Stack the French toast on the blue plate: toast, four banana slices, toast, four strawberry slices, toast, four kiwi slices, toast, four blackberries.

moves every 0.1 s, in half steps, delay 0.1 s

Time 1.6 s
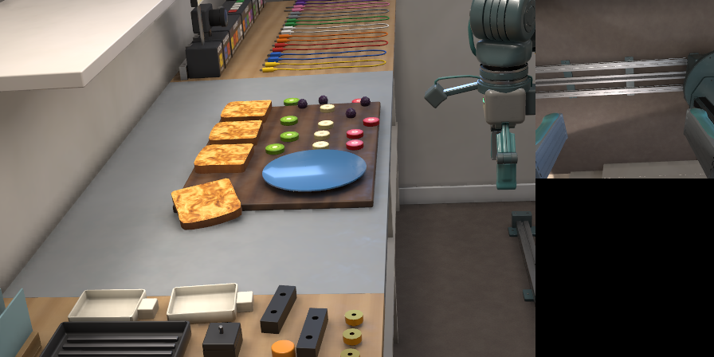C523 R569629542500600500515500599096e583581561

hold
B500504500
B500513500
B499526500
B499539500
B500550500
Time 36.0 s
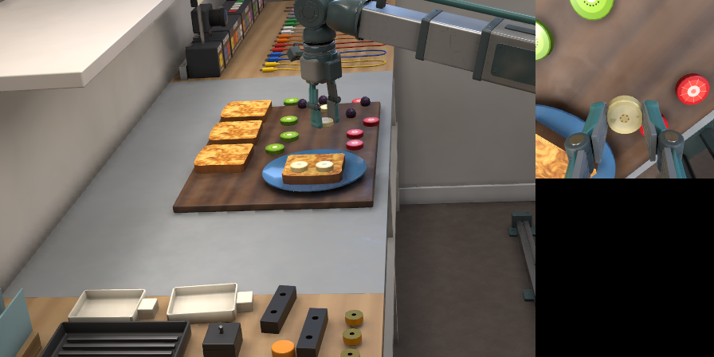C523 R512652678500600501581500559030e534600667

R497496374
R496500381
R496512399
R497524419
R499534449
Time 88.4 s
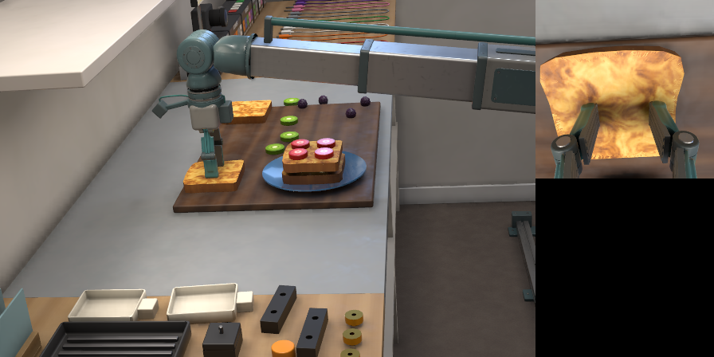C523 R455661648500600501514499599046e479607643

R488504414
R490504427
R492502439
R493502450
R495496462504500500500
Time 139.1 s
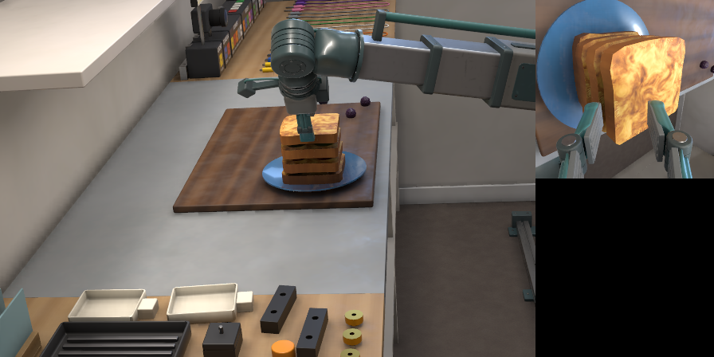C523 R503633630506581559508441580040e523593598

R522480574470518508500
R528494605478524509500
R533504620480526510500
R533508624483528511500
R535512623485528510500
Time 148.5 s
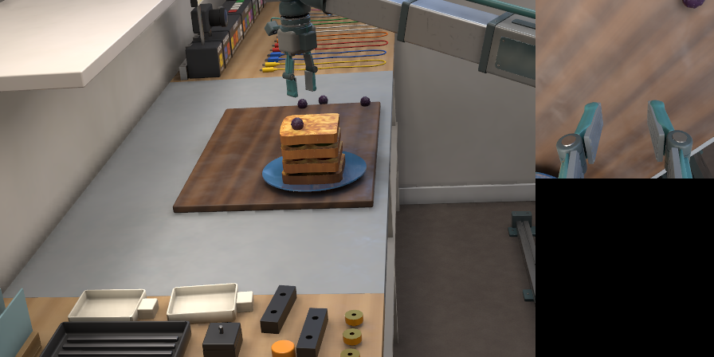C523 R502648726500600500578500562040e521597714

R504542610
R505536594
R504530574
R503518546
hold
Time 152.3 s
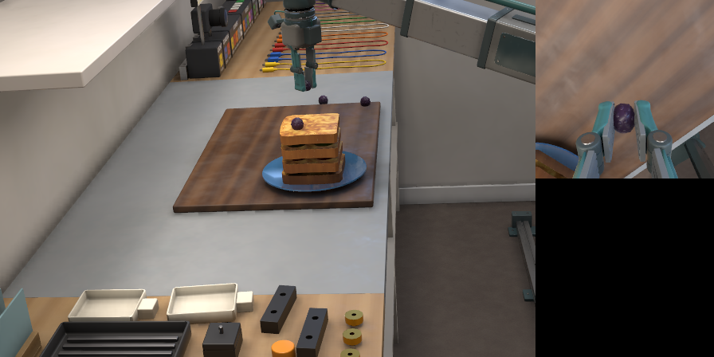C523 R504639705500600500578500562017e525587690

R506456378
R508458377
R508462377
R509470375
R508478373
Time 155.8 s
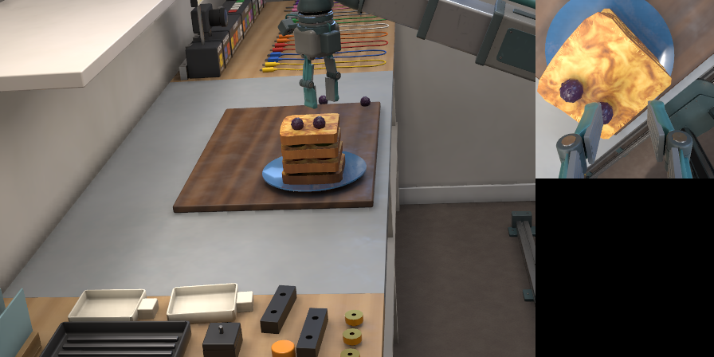C523 R512628652500600499578501562040e535580648

R538514633
R537526631
R538534629
R537542627
R536548625
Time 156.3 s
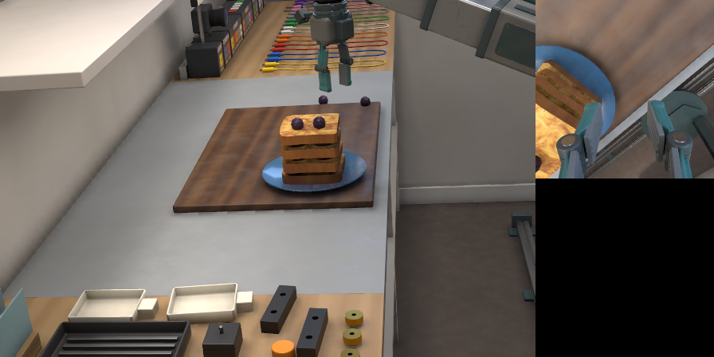C523 R520632681500600499578501562040e542585673

R536548625
R536550625
R536548625
R536550625
R536548625
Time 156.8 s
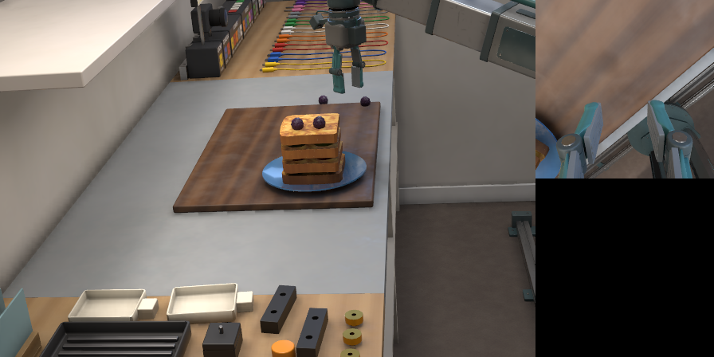C523 R528644711500600499578501562040e547593696

R536548625
R534546622
R531544612
R529538597
R523532582
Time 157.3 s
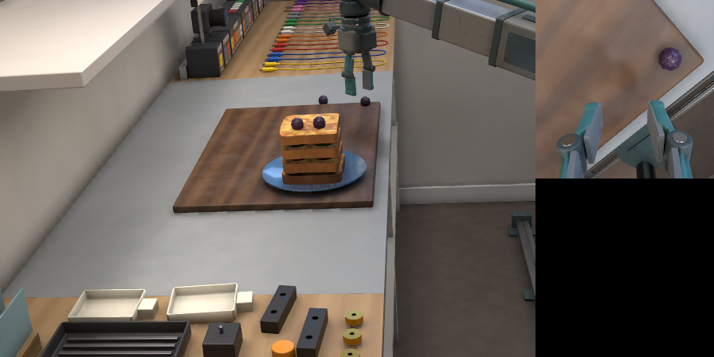C523 R535653734500600499578501562040e553602719

R516522559
R510512533
hold
hold
hold
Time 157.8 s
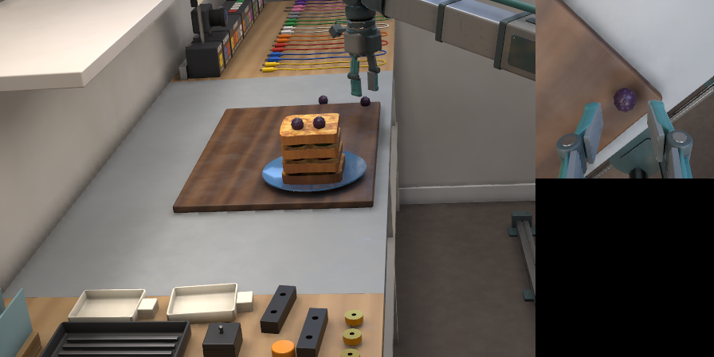C523 R538657744500600499578501562040e554604726

R500516500
R498530501
R498538501502500499500
R500534500
R499522498
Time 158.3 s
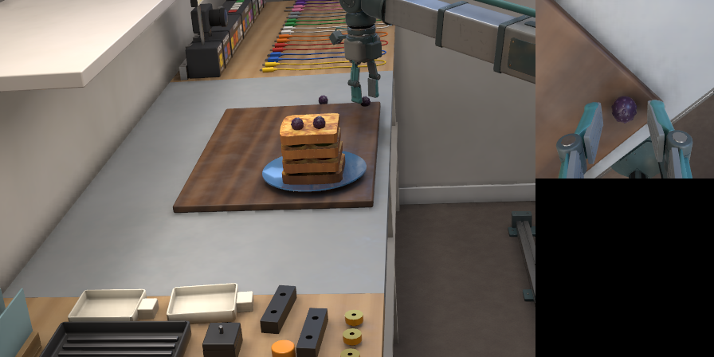C523 R538662744500600500578500562040e554609725

hold
hold
hold
R500500500500500500479
hold
hold
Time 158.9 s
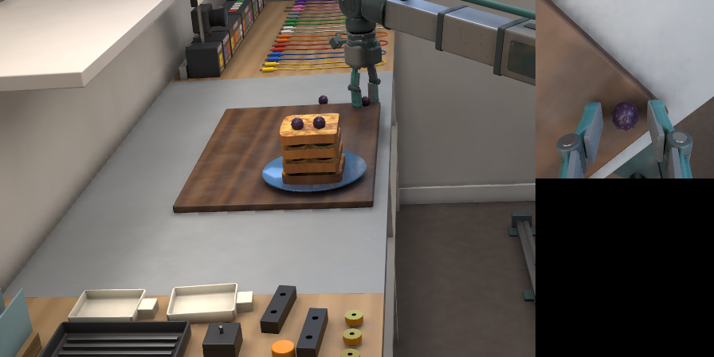C523 R538664744500600500578500562033e554610725

hold
hold
R500500500500500500497
hold
hold
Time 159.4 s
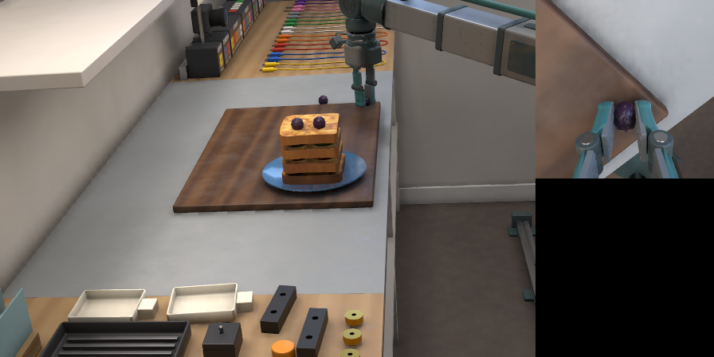C523 R538664744500600500578500562017e554610725

R500496500
R501474497
R497450490
R489434461
R478432430
R471440403
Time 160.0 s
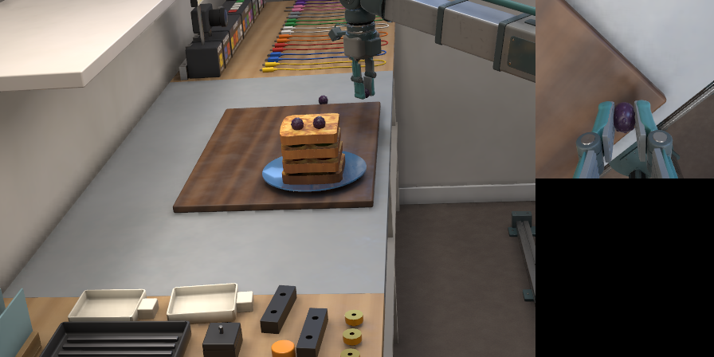C523 R536654738500600500578500562017e553602720

R467448389
R465454386
R464456384
R466458383
R466456383
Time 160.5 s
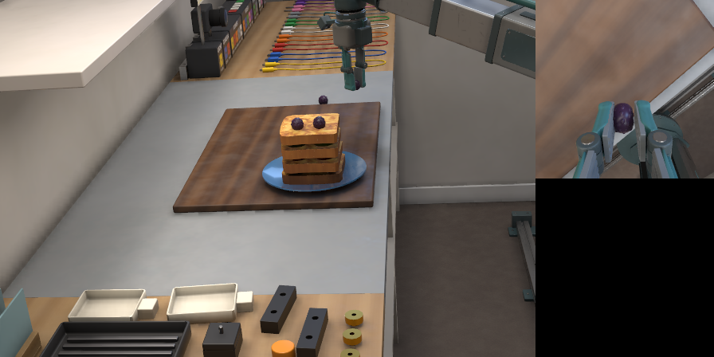C523 R529644717500600501578499562017e547593698

R466456383
R465456386
R465458386
R464458384498500501500
R466458383
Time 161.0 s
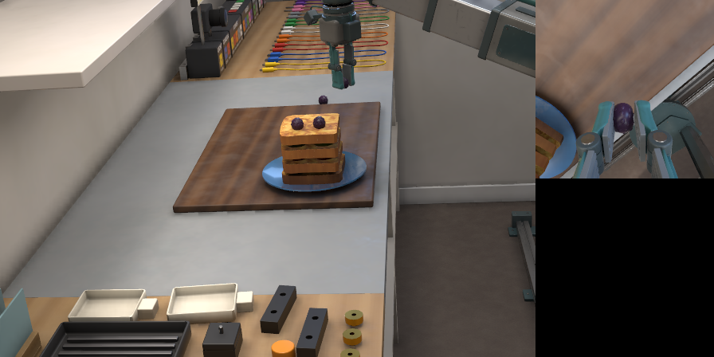C523 R522635691500600501578499562017e541585676

R465462381
R465468381
R464478379
R464490384
R466504392
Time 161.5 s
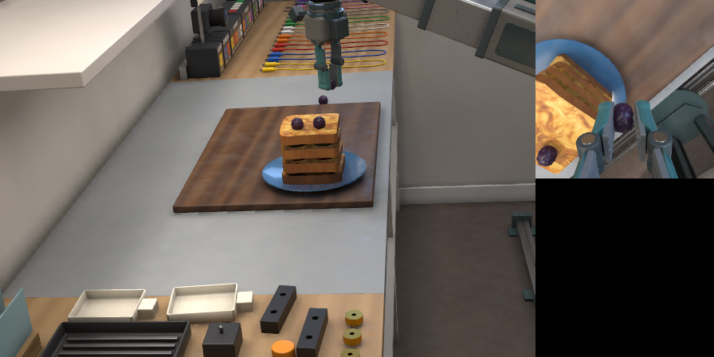C523 R514628665500600501578500562017e535580654

R475524414
R482540437
R489546465
R495544485
R498530496
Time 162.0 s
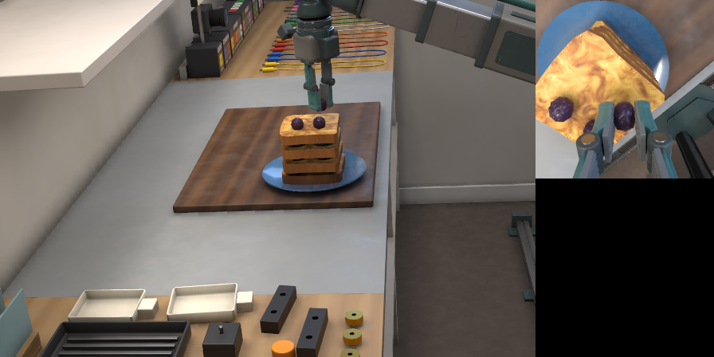C523 R509635650500600500578500562017e532586643

hold
hold
hold
R500500500500500500523
hold
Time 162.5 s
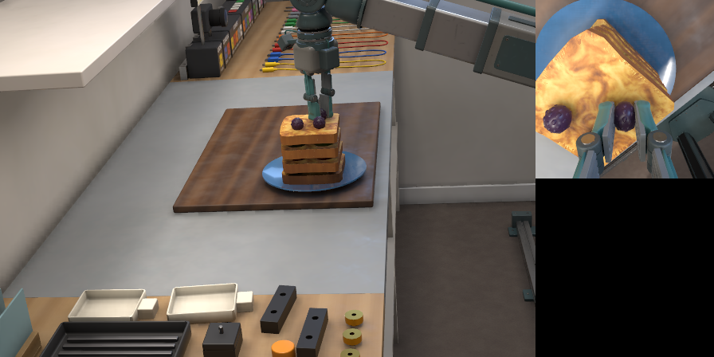C523 R509637650500600500578500562021e532588643

hold
hold
hold
hold
R500496500
R500474504
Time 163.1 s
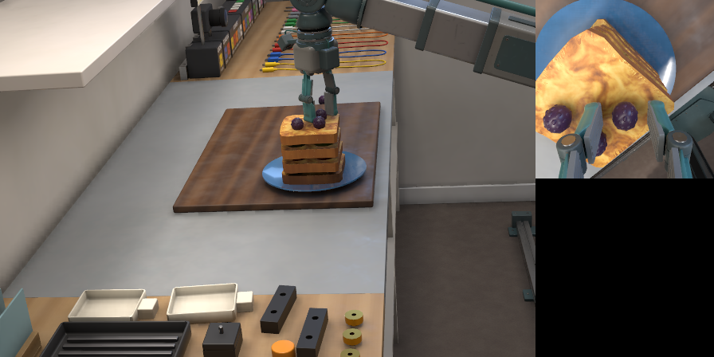C523 R509637650500600500578500562040e532588643

R501452515
R503448550
R504460588
R505482618
R505500630
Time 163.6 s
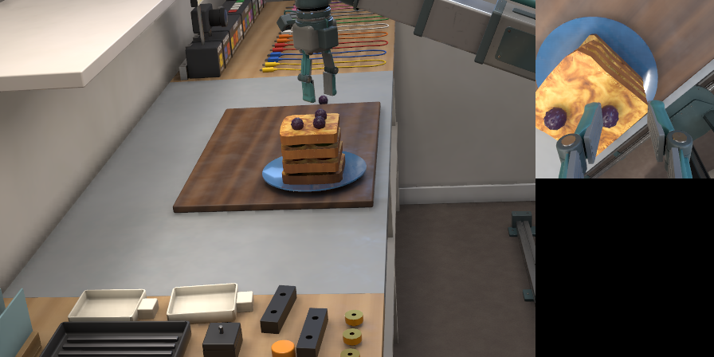C523 R510628662500600500578500562040e532580654

R505516631
R505528631
R505534630
R506538629
R505540627
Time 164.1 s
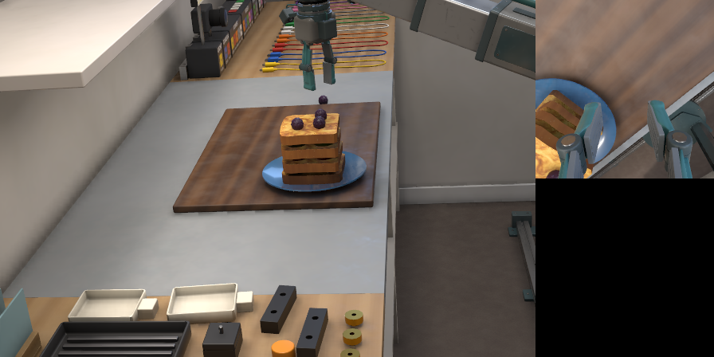C523 R511634691500600500578500562040e532584679

R505540627
R504540628
R506540629
R506540629
R505540627
